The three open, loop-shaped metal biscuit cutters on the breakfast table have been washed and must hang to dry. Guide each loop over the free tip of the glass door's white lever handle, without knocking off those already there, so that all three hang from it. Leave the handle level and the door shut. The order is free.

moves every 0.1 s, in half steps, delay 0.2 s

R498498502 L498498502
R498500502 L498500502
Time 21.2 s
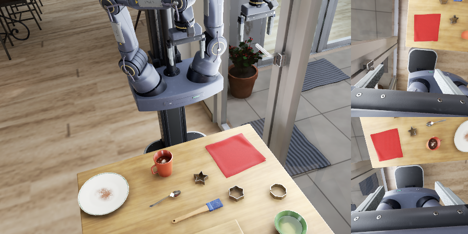C539 R501645509500600500405500470110e435596551 L568638532500600500405500470110e535594601

R500506502e500508500 L498506502e500508500
R500516502e500518500 L500516502e500518500
R498524502e500526500 L500524504e500526500
R498530502e500532500 L498530502e500532500
R498538502e500538500 L498538502e500538500
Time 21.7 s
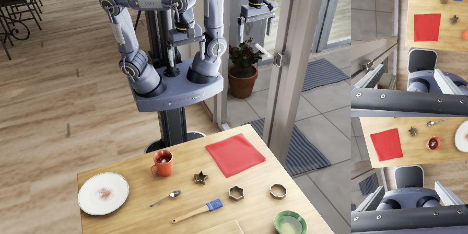C539 R501647509500600500405500470110e435598551 L568640531500600500405500470110e535595601

R500546502e500542500 L498546502e500542500
R500554502e498544500 L500554504e500544502
R498550502e498544500 L498548502e500544502
R498546502e498544500 L498546502e500544500
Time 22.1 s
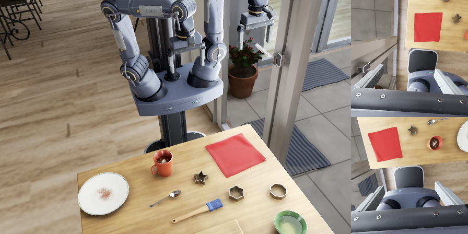C539 R501655509500600500405500470110e435605551 L568648532500600500405500470110e535603601

R498538502e500542500 L498538502e500542500
R500540502e500542500 L500540502e500542500
R500540502e500542500 L500540502e500542500
R498540502e500542500 L500540502e500542500
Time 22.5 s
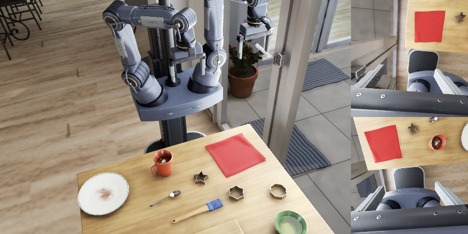C539 R501665509500600500405500470110e435614551 L568658532500600500405500470110e535612602

R498540502e500542500 L498540502e500542500
R498542502e500544500 L498542502e500544500
R500544502e500544500 L498544502e500544500
R500542502e500544500 L498542502e500544500
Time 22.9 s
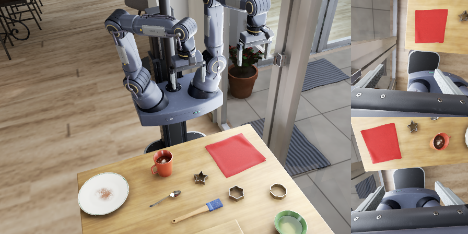C539 R501674509500600500405500470110e435623551 L568666532500600500405500470110e535620602

R498540502e500544500 L498540502e500544500
R498542502e500544500 L500542502e500544500
R498542502e500544500 L500542502e498544500
R500540502e500544500 L500540502e498544500
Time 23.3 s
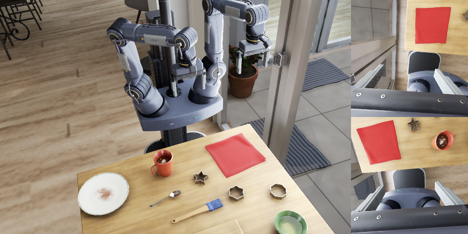C539 R501683509500600500405500470110e435632551 L568675532500600500405500470110e535629602

R500544502e500544500 L498542502e500544500
R498542502e500542500 L498542502e500542500
R498540502e500542500 L498540502e500542500
R498540502e500542500 L498540502e500542500
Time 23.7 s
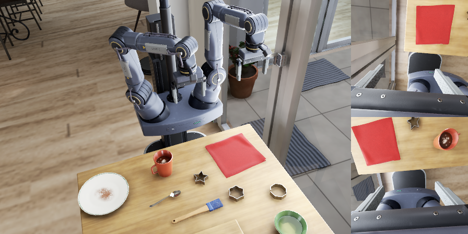C539 R501691509500600500405500470110e435641551 L568684532500600500405500470110e535638601

R500540502e500542500 L500540502e500542500
R500542502e500542500 L500542502e500542500
R500542502e500544500 L500542502e500544500
R498542502e500544500 L498542502e498544500
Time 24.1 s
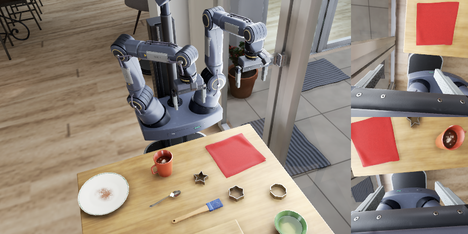C539 R501700509500600500405500470110e435650551 L568693532500600500405500470110e535647602

R498542502e500544500 L498542502e498544500
R498542502e500544500 L498542502e500544500
R500542502e500544500 L498542502e500544500
R500542500e500544500 L500542502e500544500
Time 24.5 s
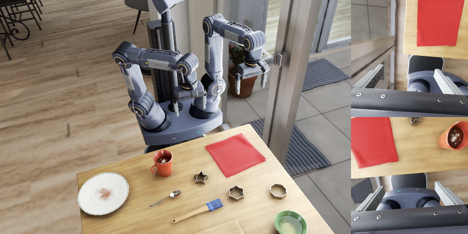C539 R501709509500600500405500470110e435658551 L568702532500600500405500470110e535656601

R500542500e500544500 L500542502e500544500
R498540502e500544500 L500540502e500544500
R498536502e500544500 L498536502e500544498
R498530502e502542500 L498528502e498544498
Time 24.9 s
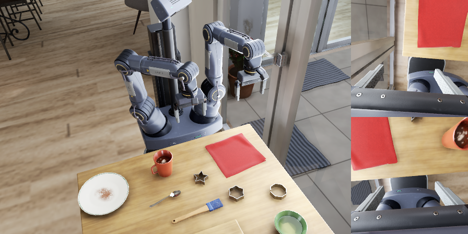C539 R501718509500600500405500470110e435667551 L568711532500600500405500470110e535665601

R500522502e502532500 L498522502e498532498
R500514502e502518500 L500514502e500518498
hold
hold
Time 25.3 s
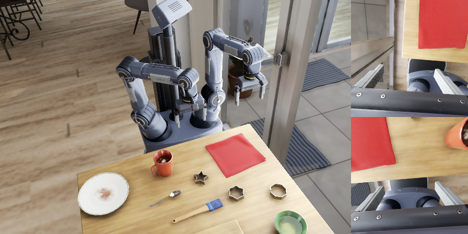C539 R501725509500600500405500470110e435676551 L568717532500600500405500470110e535673601

hold
hold
hold
L498498498500500498500
L500496492498498496500
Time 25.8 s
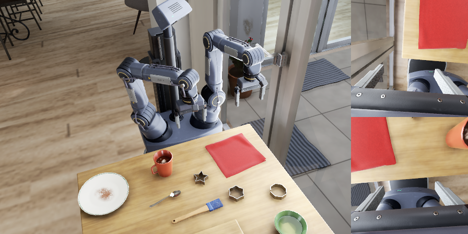C539 R501725509500600500405500470110e435676551 L568718532500600500405500470110e535674601

L503496480496498490500e494500490
L505494470494498486500e495500484
L505492458495496482500e491502476
L506492448493496480500e487502468
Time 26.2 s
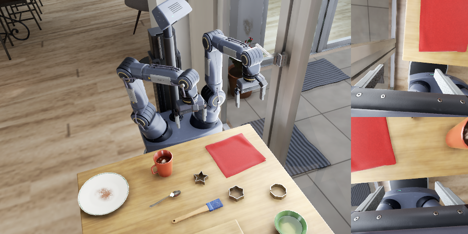C539 R501725509500600500405500470110e435676551 L568718529505600499405504469110e534674600

L506492436491496476500e485504459
L507494424489498474500e488506454
L507498414489498476500e492508448
L505504402487498476500e496510440
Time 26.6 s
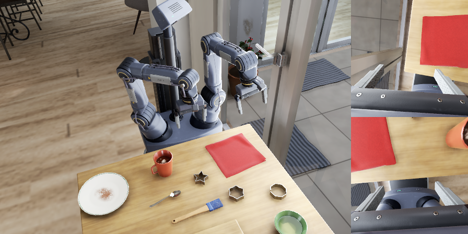C539 R501725509500600500405500470110e435676551 L570716517520598494408517466110e531674593

L504512396485500477500e500514436
L504520390485502479500e504518432
L504526386483502483500e512522430
L504534382482502487500e521526427
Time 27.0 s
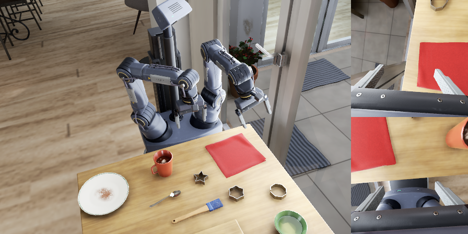C539 R501725509500600500405500470110e435676551 L571718497536592486412529463110e530676581

L504542384480504493500e528532429
L506548388480504499500e534534433
L510552394478502503500e540538437
L511552402478500507500e546538442
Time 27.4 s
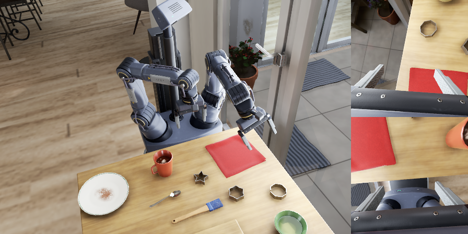C539 R501725509500600500405500470110e435676551 L572726472542587475413531461110e534682566

L515552410478500509500e550540448
L519546423480498511500e550538456
L520544433480496513500e547538462
L522538441482496513500e545536468
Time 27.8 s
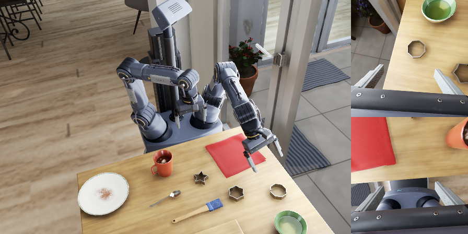C539 R501725509500600500405500470110e435676551 L575737453538585463412521457110e543690554

L524532453484496513500e541534475
L521524465486496512500e537528481
L519518473488496510500e528524487
L513512480492496508500e520518489
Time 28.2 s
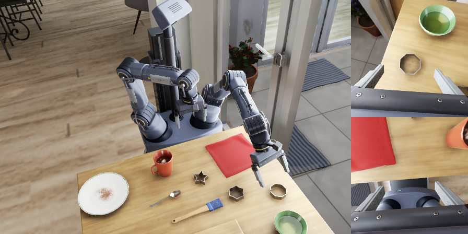C539 R501725509500600500405500470110e435676551 L580745441531583454412507452110e552697546

L508506490494498504500e514510494
L504500498e506504498
hold
L498498502500500500500
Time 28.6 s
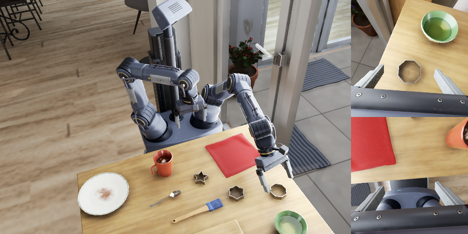C539 R501725509500600500405500470110e435676551 L582747437529582450413500450110e557701545

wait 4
L498496502
hold
hold
L500498502
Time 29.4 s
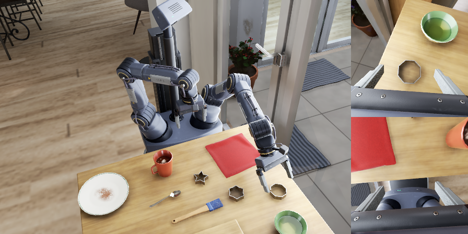C539 R501725509500600500405500470110e435676551 L582747438529582450413500450110e557701545

hold
L500504502500500500480
L500514500500498500500
L502526496
L502538492500498500500
L504540492
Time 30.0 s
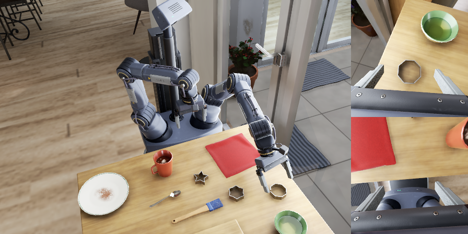C539 R501725509500600500405500470110e435676551 L582748437529582450413500450110e557701545

L502534496500498500480
L502520498
L500508500500500500500
hold
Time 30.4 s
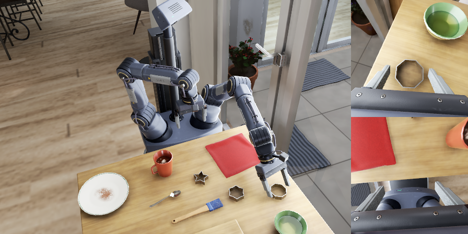C539 R501725509500600500405500470110e435676551 L583756436529582451414500449077e557703543

hold
L498498502500500500479
hold
hold
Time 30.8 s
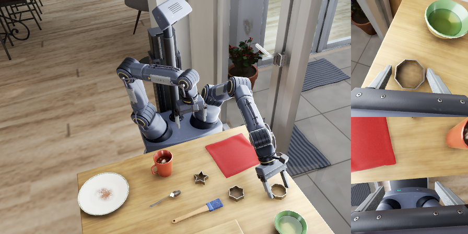C539 R501725509500600500405500470110e435676551 L583757436529582451414500449076e557704542

hold
hold
L500500502500500500494
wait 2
L500480506500498502500
L498460514500496504500
L495436534500488514500
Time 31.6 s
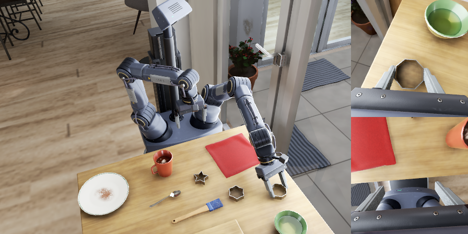C539 R501725509500600500405500470110e435676551 L583757436529582451414500449060e557704542

L492426556499480522500
L490426572499476528500
L487438578499474530500
L487446582499474530500
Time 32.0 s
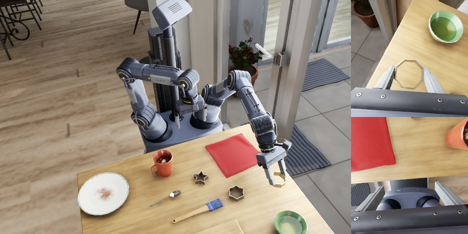C539 R501725509500600500405500470110e435676551 L582744444525585453420490440060e557699547

L487452584497474530500
L487452588495474530500
L487454592495474532500
L487454596493474530500
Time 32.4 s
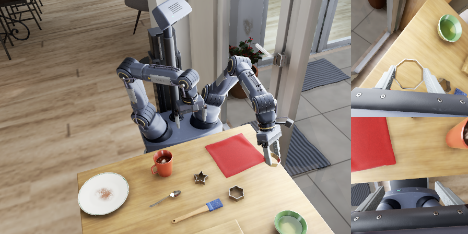C539 R501725509500600500405500470110e435676551 L580734460515588455437473427060e560689562

L487456598491474530500
L484454602489472528500
L484454608489472528500
L484454610487472526500
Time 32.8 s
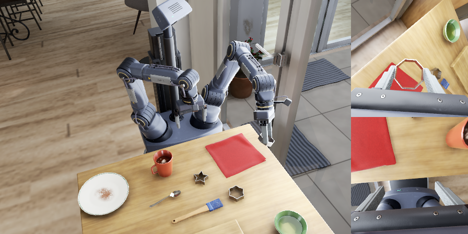C539 R501725509500600500405500470110e435676551 L577725480505587451459457420060e562681582

L488454610485472522500
L488456608483472519500
L488456608483472517500
L488458610483468515500
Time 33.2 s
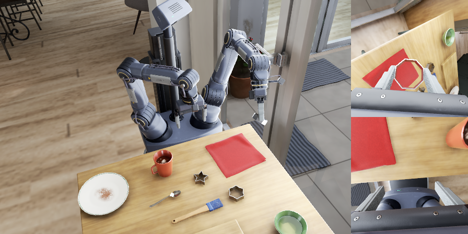C539 R501725509500600500405500470110e435677551 L574715502501582443484444419060e561679608

L490460610486466514500
L492462612488464512500
L492462614490464510500
L492466614492462508500
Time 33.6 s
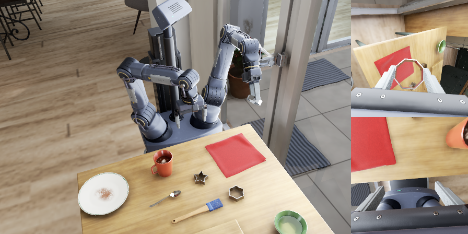C539 R501725509500600500405500470110e436677551 L572707524507575434509434425060e559684634

L494468616494460506500
L496470614496460504500
L496470614496462504500
L496470616494462506500
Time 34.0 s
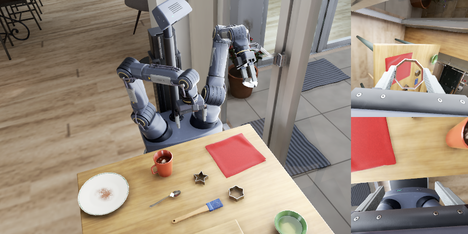C539 R501725509500600500405500470110e436677551 L571701548521571433531430435060e550693654

L496470616490464506500
L498472616486466504500e438554550
L500472618484466503500e440558546
L502474612480468503500e443560540
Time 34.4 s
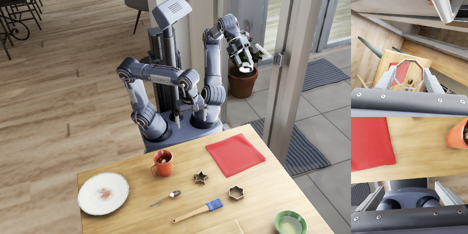C539 R501725509500600500405500470110e436677551 L571695571536568436549428451060e537703666

L504476604476470503500e445560534
L509478600472470501500e451562530
L515478597470472501500
L519482589470474501500
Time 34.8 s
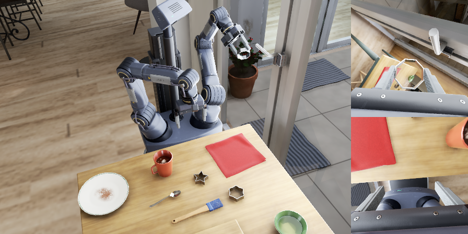C539 R501725509500600500405500470110e436676551 L571690594549559436559423475060e525715675

L525486581468476503500
L538490571468478501500
L550496558472482501500e498540514
L553502534482486501500e510528512
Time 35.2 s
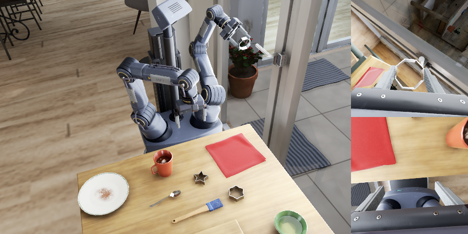C539 R501725510500600500405500470110e436676551 L576686612560545434562422504060e517727679

L548506514490492500500e514512506
L528504501
L510502498
L500500498500500500500
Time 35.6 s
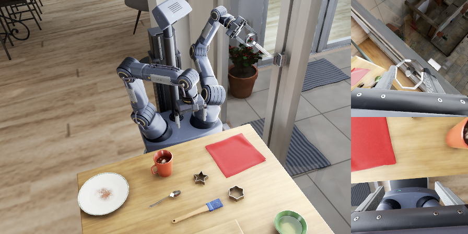C539 R501725510500600500405500470110e436676551 L586687619565537434562423518060e518733681

hold
L498500496
L503500482
L509502468
L514502456
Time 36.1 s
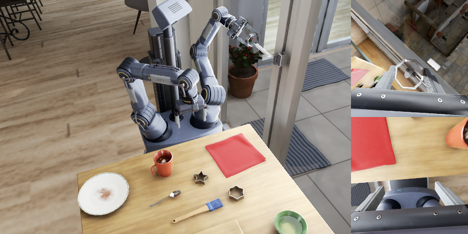C539 R501725510500600500405500470110e436677551 L586687618565537434562423518060e518733682

L514502452
L514502448e510478494
L514504448e514478494
L514506444e512478494
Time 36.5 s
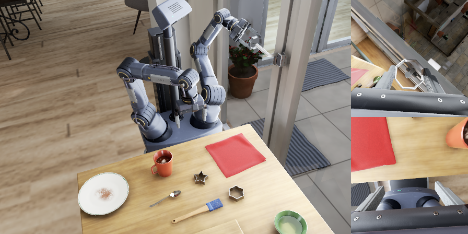C539 R501725510500600500405500470110e436677551 L589688611566537434562423518060e518730681

L516512441e508474490
L516516437e508474490
L516518443
L514516452
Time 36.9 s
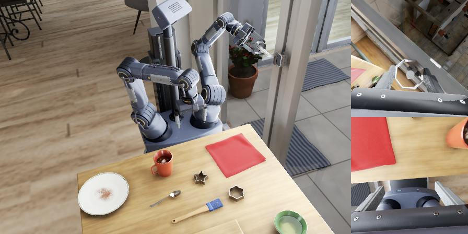C539 R501725510500600500405500470110e435676551 L592689599565537434562423518060e521725679

L509512466500500500530
L503504482
L500500494
hold
